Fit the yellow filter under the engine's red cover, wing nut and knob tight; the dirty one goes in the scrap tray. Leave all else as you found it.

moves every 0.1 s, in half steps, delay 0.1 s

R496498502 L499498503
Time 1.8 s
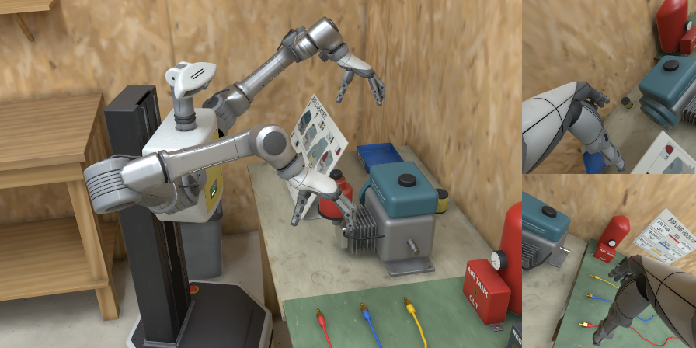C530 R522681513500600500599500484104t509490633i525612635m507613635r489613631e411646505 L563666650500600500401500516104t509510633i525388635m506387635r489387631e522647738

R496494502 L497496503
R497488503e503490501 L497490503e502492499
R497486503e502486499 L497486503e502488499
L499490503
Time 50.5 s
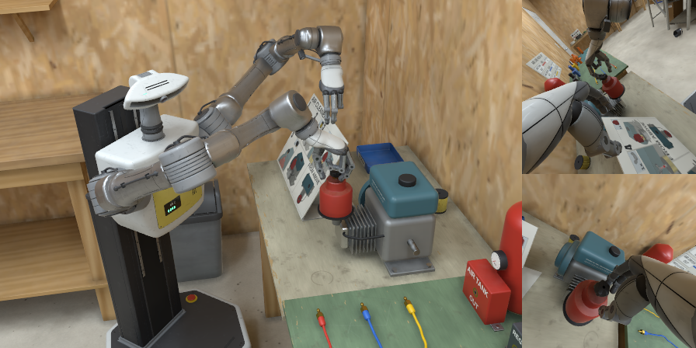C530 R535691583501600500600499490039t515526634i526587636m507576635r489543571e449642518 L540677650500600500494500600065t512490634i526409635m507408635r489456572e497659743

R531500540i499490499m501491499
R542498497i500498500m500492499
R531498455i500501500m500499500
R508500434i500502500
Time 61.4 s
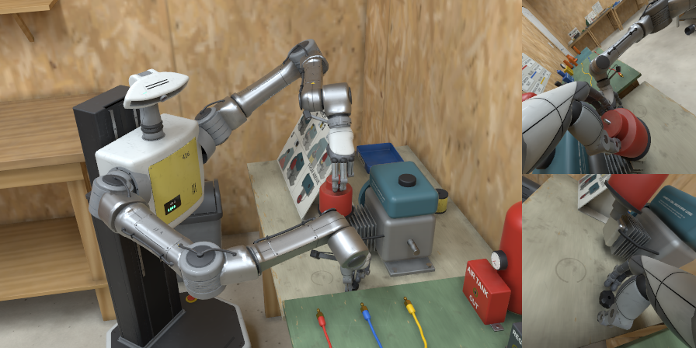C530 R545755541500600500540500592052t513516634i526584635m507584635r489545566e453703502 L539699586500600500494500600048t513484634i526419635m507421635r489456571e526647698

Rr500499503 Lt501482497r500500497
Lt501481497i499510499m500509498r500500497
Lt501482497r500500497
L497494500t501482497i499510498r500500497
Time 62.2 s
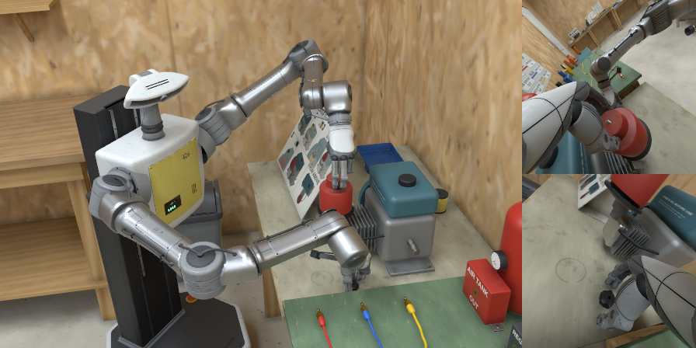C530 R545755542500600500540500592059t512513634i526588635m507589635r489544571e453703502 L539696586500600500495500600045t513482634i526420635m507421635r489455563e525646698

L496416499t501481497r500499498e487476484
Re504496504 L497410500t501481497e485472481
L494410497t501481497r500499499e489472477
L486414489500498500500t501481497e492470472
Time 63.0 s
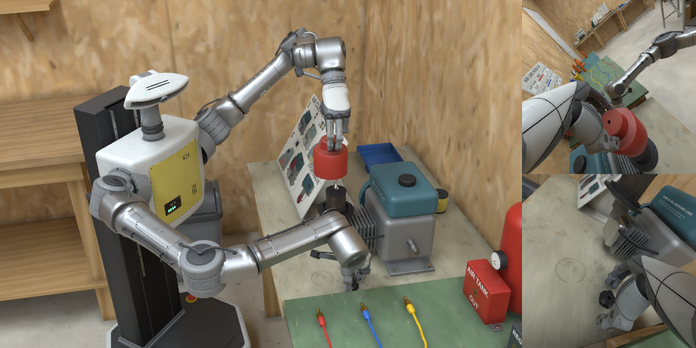C530 R545755542500600500540500592059t512513634i526588635m507589635r489544571e453702502 L533665580500600500489500599045t513482634i526420635m507421635r489453560e520634690

L418504432499482499500t501481496e481462443
R497496500 L421516434499484499500t501481496e481466440
L428530441500484500500t501481497
L445552456500488500500t501481497
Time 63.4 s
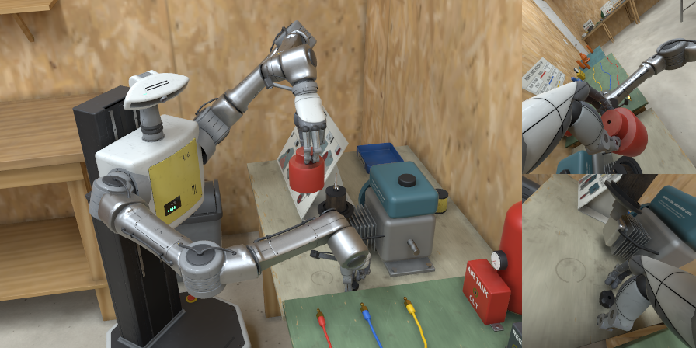C530 R545755541500600500540500592059t512513634i526588635m507589635r489544571e453702502 L516666565500600501476500597045t513482634i526420635m507421635r489453560e515626678

R499492501 L463572471497492500500t501481497
R499470501 L482584487497496500500t501481497
R499444501 L493586499t501481497e520520486
R496420501500504500500 L497586503t501481497e521524487
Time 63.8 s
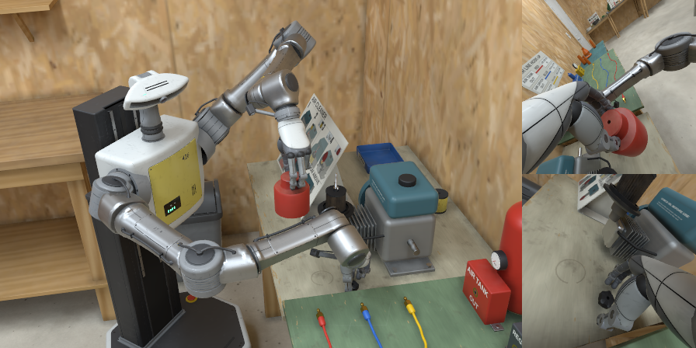C530 R545752541500600500540500592059t512513634i526588635m507589635r489544571e453701502 L508681558500600500469500595045t513482634i526420635m507421635r489453560e515625671

R486406500500510500500 L497586503t501481496e526530486
R476406498500520500500 L497586500t501481496
R470414496500528500500 L497586500t501481496
R466424494500532500500e458448469 L499586501t501482497
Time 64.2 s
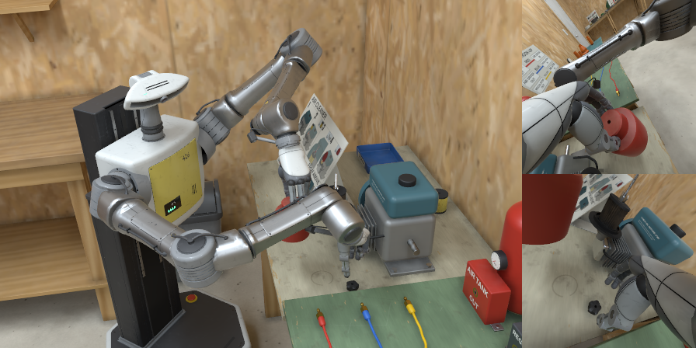C530 R543734541500600500547500588059t512513634i526588635m507589635r489544571e450691498 L507700558500600500469500595045t513482634i526420635m507421635r489453560e520631668

R465428495500534500500 L500586503t501482497
R463428497503534500500 L497584503t501481497
R463430497503534500500 L499584501t501481497e534556475
R463430494500534500500 L499584501t501481497e533558476
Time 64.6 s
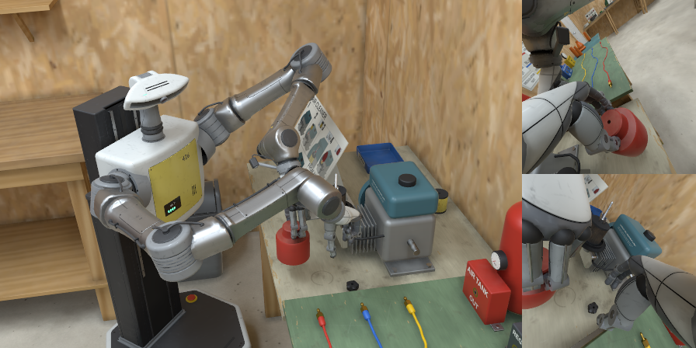C530 R536718540500600500568500574060t512513634i526588635m507589635r489544571e439679491 L507719558500600500469500595045t513482634i526420635m507421635r489453560e527642664

R465430495500534500500 L499572501t501481497m500508497
R465430495500534500500 L499550501t501481497
R463430497500534500500 L499528501t501481497
R463430497501534501500 L497510503t501481497
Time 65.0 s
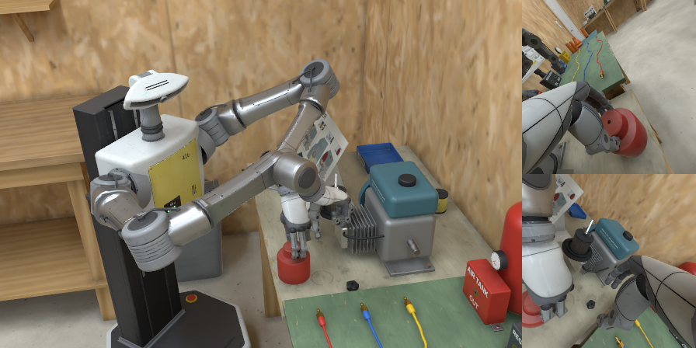C530 R528703539501600500585500553060t512513634i526588635m507589635r489544571e430668488 L507735558500600500469500595045t513482634i526420635m507421635r489453560e533653660

R465430495501534501500 Lt501481497
R465430495499534501500 Lt501481497
R466432497499532501500 Lt501481497
R470440498500528500500e477460508 Lt501481497
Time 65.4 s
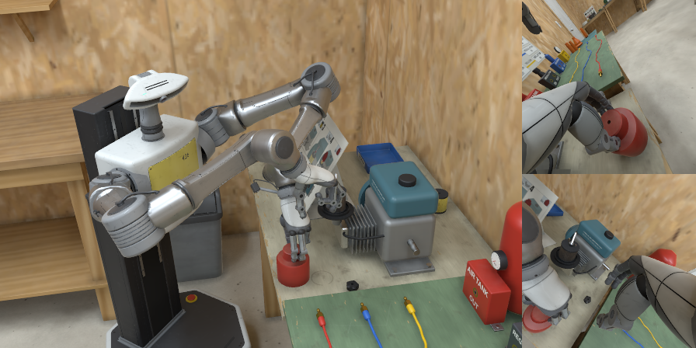C530 R521688538500600500596500530060t512513634i526588635m507589635r489544571e422658488 L507736558500600500469500595045t513482634i526420635m507421635r489453560e534654659

R476454498500522500500e483468508 Lt501481497
R484470498500514500500e491482506 Lt501481497
R493484501500506500500e499490504 L500500500t501481497
R496492501499502501500e503496503 Lt501481497
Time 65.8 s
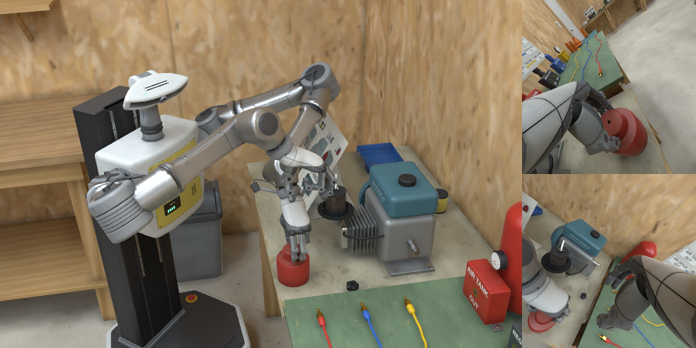C530 R516678537500600500599500513060t512513634i526588635m507589635r489544571e417651489 L507736558500600500469500595045t513482634i526420635m507421635r489453560e534654659

Lt501481497
Lt501481497
Lt501481497
Lt501481497
Lt501481497
R500500503 Lt501481497
Lt501481497
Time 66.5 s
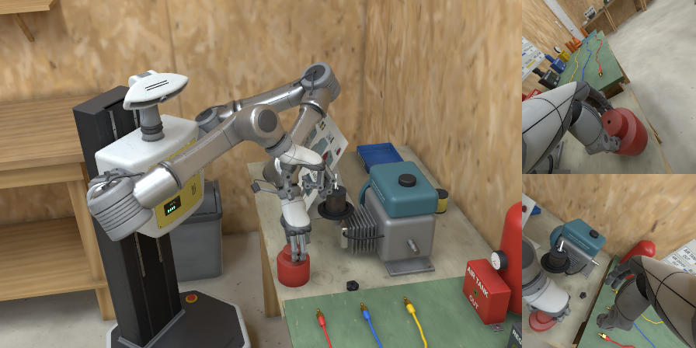C530 R515677537500600500599500512060t512513634i526588635m507589635r489544571e417651489 L507736558500600500469500595045t513482634i526420635m507421635r489453560e534654659

Lt501481497
Lt501481497
Lt501481497
Ri500501500 Lt501483497i499508499m499507498
Rt499496500i500504500m499504500 Lt500492499i500504499m500503499
Rt499493500i500508500m499507500 Lt500501500i500499500m501500500
Rt498490500i500510500m500510500 Lm500499500
Rt499492500i500508500m500508500
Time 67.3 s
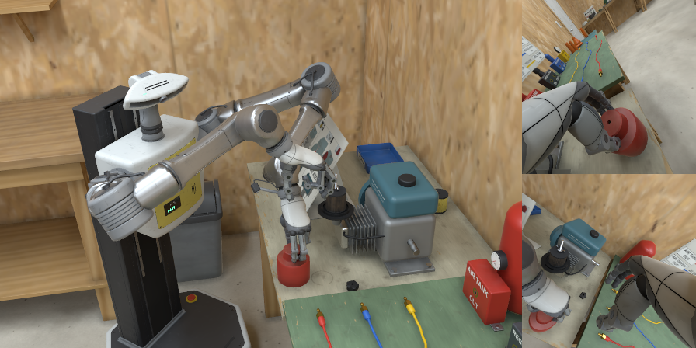C530 R515677537500600500599500512067t512509634i526593635m507593635r489544571e418651489 L507736558500600500469500595047t513483634i526419635m507420635r489453560e534654659

Lt500501500i500499500m500499500
Lt500502500i500498500m500498500
Lt499505500i500493500m500494500r500501502
Lt499507500i500491500m500491500r500502505
